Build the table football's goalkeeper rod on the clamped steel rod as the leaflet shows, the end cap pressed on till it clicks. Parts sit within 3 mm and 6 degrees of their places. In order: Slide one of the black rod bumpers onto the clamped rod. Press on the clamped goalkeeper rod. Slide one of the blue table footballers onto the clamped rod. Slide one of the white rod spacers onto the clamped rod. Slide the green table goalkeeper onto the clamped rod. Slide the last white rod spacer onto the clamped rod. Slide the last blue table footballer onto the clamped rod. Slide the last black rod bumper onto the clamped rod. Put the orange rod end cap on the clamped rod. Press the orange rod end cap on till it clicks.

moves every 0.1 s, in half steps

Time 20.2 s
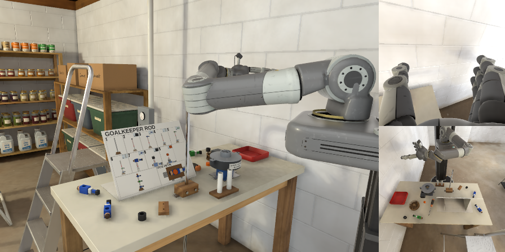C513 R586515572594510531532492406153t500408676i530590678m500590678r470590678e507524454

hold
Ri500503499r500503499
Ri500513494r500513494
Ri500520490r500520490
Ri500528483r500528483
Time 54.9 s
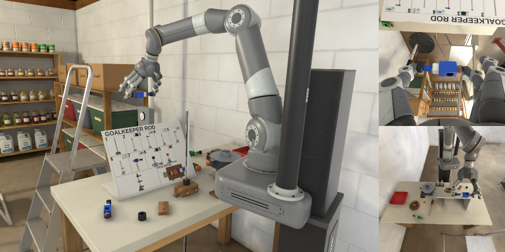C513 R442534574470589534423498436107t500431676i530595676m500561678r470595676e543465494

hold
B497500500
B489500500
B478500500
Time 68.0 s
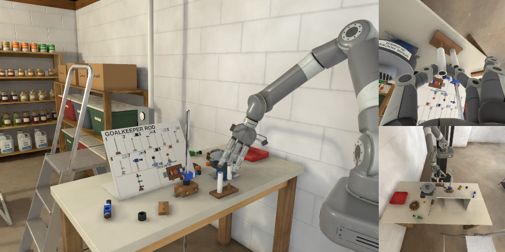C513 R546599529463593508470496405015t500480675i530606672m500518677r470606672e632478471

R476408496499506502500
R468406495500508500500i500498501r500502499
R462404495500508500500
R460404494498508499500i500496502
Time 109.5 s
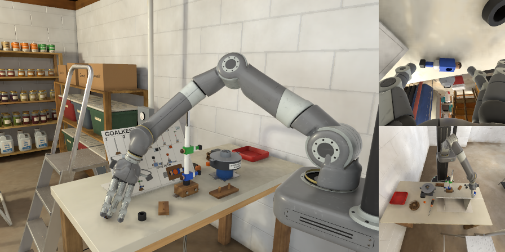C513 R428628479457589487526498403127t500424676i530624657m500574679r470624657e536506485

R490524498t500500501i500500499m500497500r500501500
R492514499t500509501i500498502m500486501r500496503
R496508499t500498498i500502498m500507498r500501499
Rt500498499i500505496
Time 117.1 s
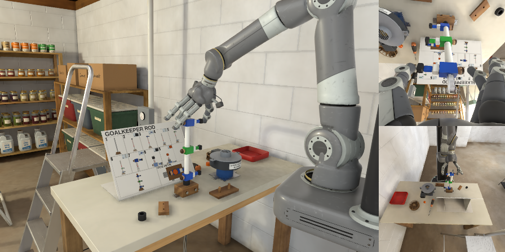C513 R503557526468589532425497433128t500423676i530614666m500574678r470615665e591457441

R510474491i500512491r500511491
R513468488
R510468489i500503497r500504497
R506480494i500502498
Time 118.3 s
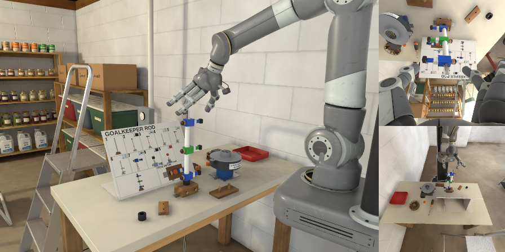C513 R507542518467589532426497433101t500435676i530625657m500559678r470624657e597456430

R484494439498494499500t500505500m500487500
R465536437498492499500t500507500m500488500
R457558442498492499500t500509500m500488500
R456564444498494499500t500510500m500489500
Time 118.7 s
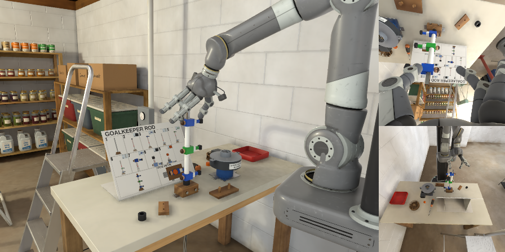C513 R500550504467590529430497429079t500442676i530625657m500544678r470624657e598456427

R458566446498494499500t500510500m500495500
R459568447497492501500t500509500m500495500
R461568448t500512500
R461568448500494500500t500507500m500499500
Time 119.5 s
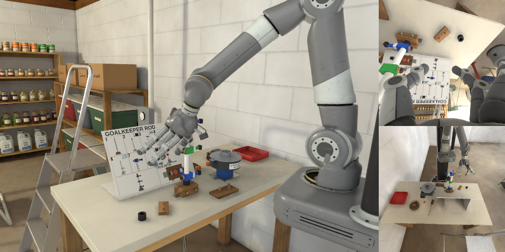C513 R482580481465590524436496423056t500456676i530624657m500535678r470621661e584458441

R462572452500494500500m500503500r500503497
R460572452497494501500r500503497
R461572456497494501500t500502500r500505496
R462576459499494502500
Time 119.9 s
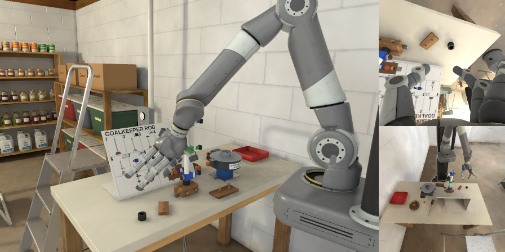C513 R473597471464591522440495420055t500459676i530625657m500538678r470621660e569463447

R464578464499496502500r500505496
R466578471500496500500
R469574485
R476568496
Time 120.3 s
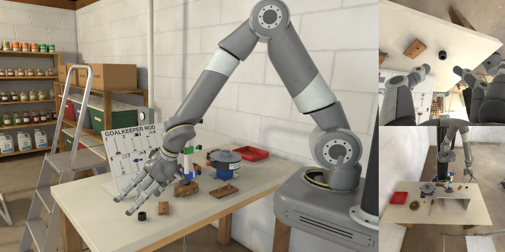C513 R466614465464591521442495419055t500460676i530625657m500538678r470625657e551471445

R482550502499498502500
R490532505e471520492
R494518504
R497510503
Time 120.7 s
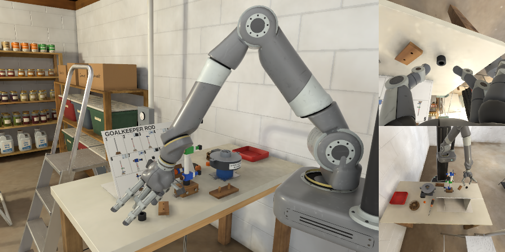C513 R464621466463591520443495418055t500460676i530624657m500538678r470625657e543476443

hold
hold
hold
hold
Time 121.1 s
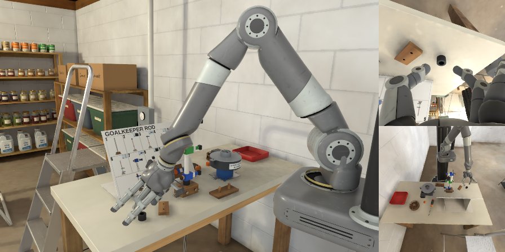C513 R464621466463591520443495418055t500460676i530624657m500538678r470625657e543476442

R495510502t500504500m500497500
R490522505500502500500t500505500m500496500
R487530508t500505500m500496500
R486532510t500501500m500500501
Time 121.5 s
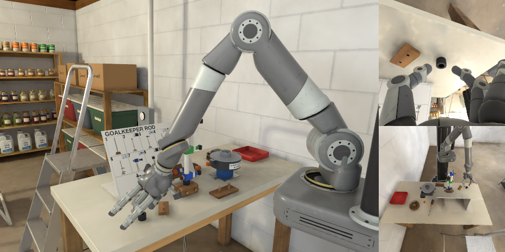C513 R462626467463591521442495419047t500464676i530624657m500534678r470625657e539479441

R487528508t500506499i500498502m500492499r500498502
R489522507t500502500i500501500m500497500r500499500
R492514504t500506499i500498501m500491498r500498501
R497510503t500500501i500501499m500501500r500501499
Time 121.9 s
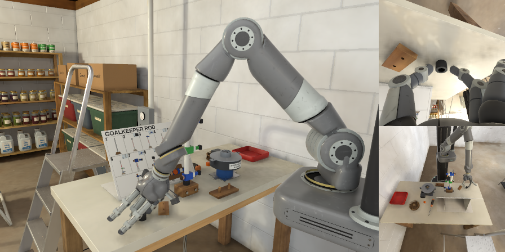C513 R460631468463591520442495419037t500468675i530622659m500528677r470620661e533483438

Rm500502501r500503497
Rt500498500i500503497r500503497
Rt500499500i500504496r500505496
hold
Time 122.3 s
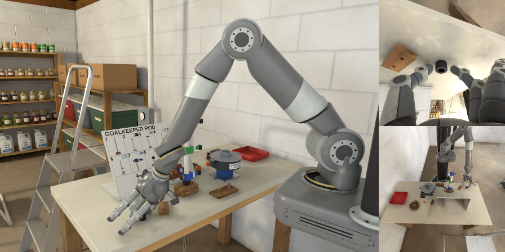C513 R459631469463591521442495419042t500466676i530621660m500531678r470621660e533484437

Rt500505500i500503497m500495500r500505496
Rt500508500m500493500
Rt500506498i500502498m500490497r500500499
Rt500503500i500504496m500497500r500501499
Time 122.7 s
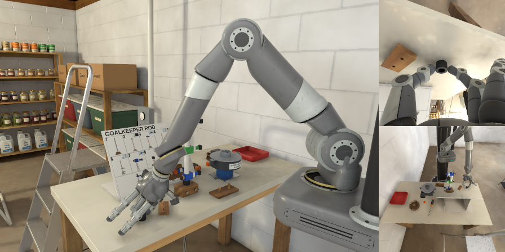C513 R459631468463591521442495419028t500473675i530620661m500523677r470623658e533484437

Rt500504500m500496500
Rt500505499i500504497m500493498r500500501
Rt500513495i500500499m500480492r500493506
Rt500520492i500496503m500469486
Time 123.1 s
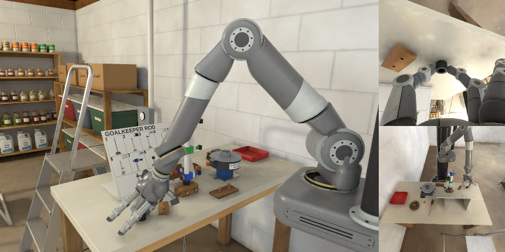C513 R459631468463591521442495419024t500475675i530620661m500522677r470620661e533484437

R500498500t500520492i500492506m500469486r500490508
R500482500t500521492i500492506m500469486r500494505
R501458503i500492506r500496503
R509432512i500492505r500497502
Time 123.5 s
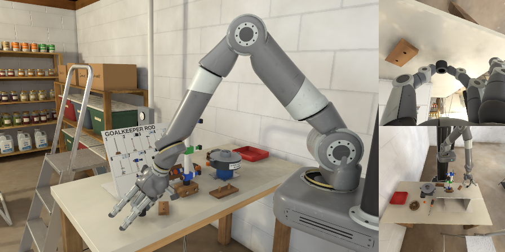C513 R460625469463591521442495419023t500475675i530611668m500521677r470611668e537481442

R515414518500502500500i500492505e574452554
R520404526i500492505e584452545
R525404532498502499500i500492505r500499501
R529406538498504499500i500492504r500498501
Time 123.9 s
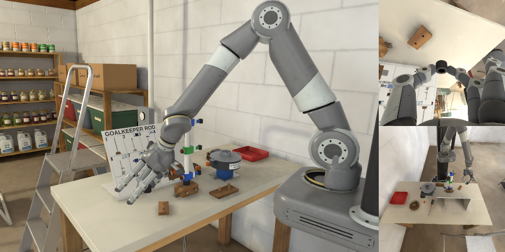C513 R464604475463590521440495420023t500475675i530601674m500521677r470609670e555471452

R530404541i500495502r500499500
R528406540500502500500
R529406542500504500500i500497501
R529406544
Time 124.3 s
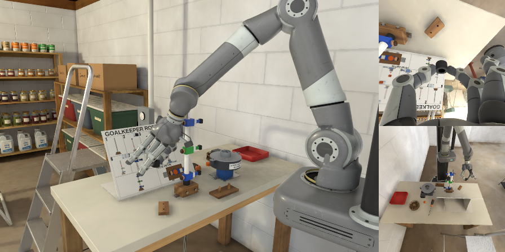C513 R471583484463590523439495421023t500475675i530596675m500521677r470602674e572463452

R529406542499504497500
R531408543499504497500
R531408545500504500500
R531406545500504500500
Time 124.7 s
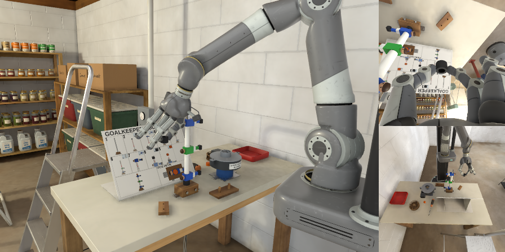C513 R478563493464590523437495423023t500475675i530595676m500521677r470602674e585459445

R531406545500504500500
R532410548500504500500
R536410549500504500500
R538414554500504500500
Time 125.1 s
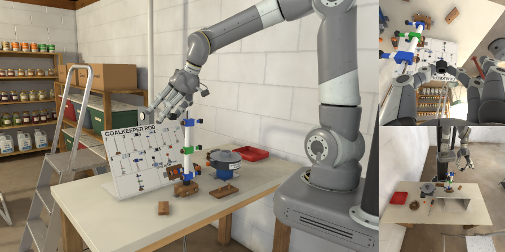C513 R485543504464590524435495424023t500475675i530595676m500521677r470602674e591457437

R542424560500504500500
R546446568499504497500
R547468570499504497500
R539492557
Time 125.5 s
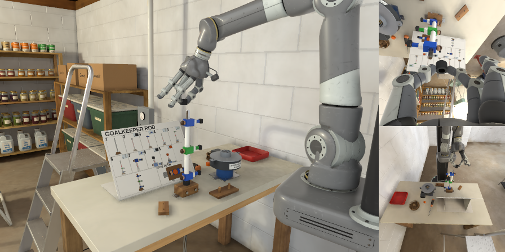C513 R495533518466591524433495426023t500475675i530595676m500521677r470602674e593457436

R528504540502502501500
R516506521
R509504512
hold
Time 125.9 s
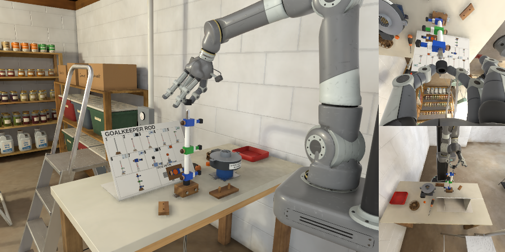C513 R499534522466591525433495426023t500475675i530595676m500521677r470602674e593457437

hold
hold
R501512503
R502522505
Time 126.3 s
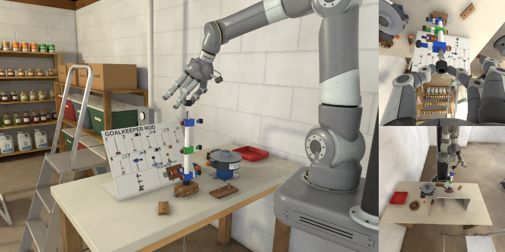C513 R499536523466591525432495426023t500475675i530595676m500521677r470602674e593457437

R503524503
R502522501
R501522498
R500524500
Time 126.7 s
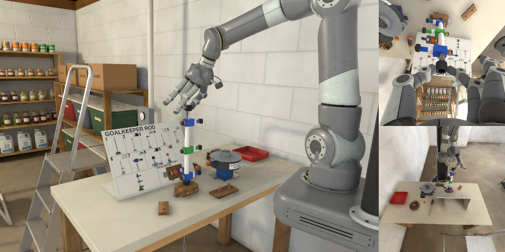C513 R499541523466590525432495426023t500476675i530595676m500521677r470602674e592457438

R500532500
R502538501
R502534501
R502526501
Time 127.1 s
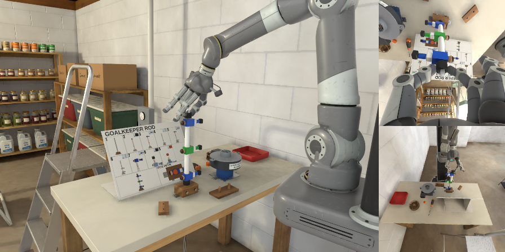C513 R499548523466591525432495426023t500476675i530595676m500521677r470602674e592457440

R502514501
hold
hold
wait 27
R500500500t500512496m500481493r500504498
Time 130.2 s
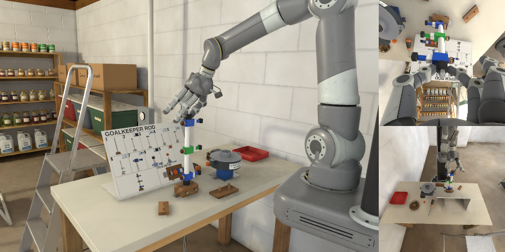C513 R499549523466590525432495426023t500476675i530595676m500522677r470602674e592457441

R499498502t500502499m500496499r500501500
R501494503t500499500m500501500
R502492501t500498500m500502500
R503482497t500496500m500502500
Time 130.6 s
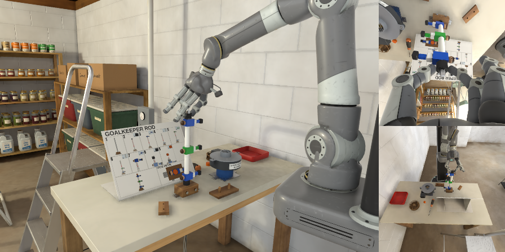C513 R499547523466591525432495426028t500474675i530595676m500525678r470601675e592457440

R506472496t500493500i500505497m500505500r500505497
R509466493t500485501i500516492m500516500r500509495
R512466491t500486501i500517491m500514501r500513491
R508478495i500516490m500510500r500516488
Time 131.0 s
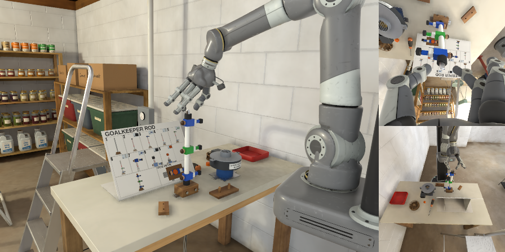C513 R501540521466590525432495426054t500461676i530610668m500538678r470608670e593457436

Ri500513490r500512491
Ri500512491
hold
Rt500499500r500508493
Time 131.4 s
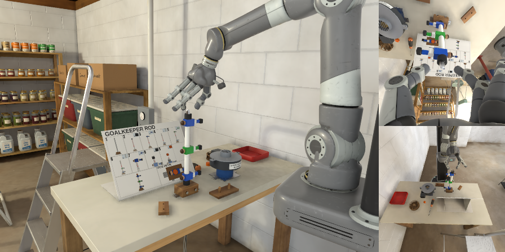C513 R501540521466590525432495426059t500458676i530623658m500540678r470616664e593457436

Rt500492502i500497502m500507502r500503497
Rt500477505i500485511m500518504r500495504
Rt500460503i500475517m500537503r500484511
Rt500458498i500473516m500538499r500477512
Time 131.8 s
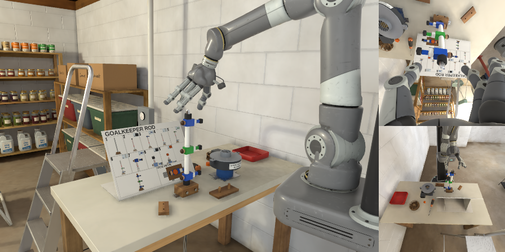C513 R501540521466590525432495426115t500430681i530606671m500568682r470607671e593457436

Rt500472496i500480510
Rm500516496r500488504
Rt500491497
Rt500494498r500499501
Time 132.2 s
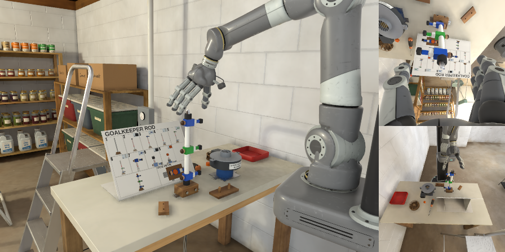C513 R501540521466590525432495426153t500409677i530591678m500589678r470591678e593457436

R502498501t500501499i500495501m500496500r500495501
R508486507t500512500i500487501m500488500r500487501
R517472512i500488500m500488500r500488500
R526462522498500499500t500510499i500490499m500490499r500490499
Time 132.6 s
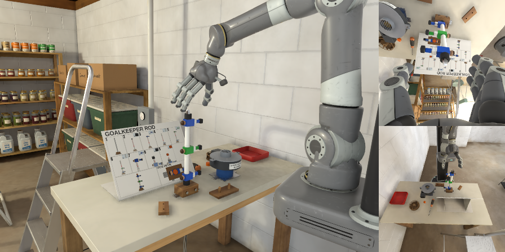C513 R504536523466591525432495426136t500418677i530578679m500577678r470578679e594457435

R530458534497502497500t500507499i500490499m500489499r500490499
R533468550496504494500t500507500i500489500m500489500r500489500
R531482562496504494500t500507500i500488500m500488500r500488500
R524500570496504494500t500507499i500488500m500487500r500488500
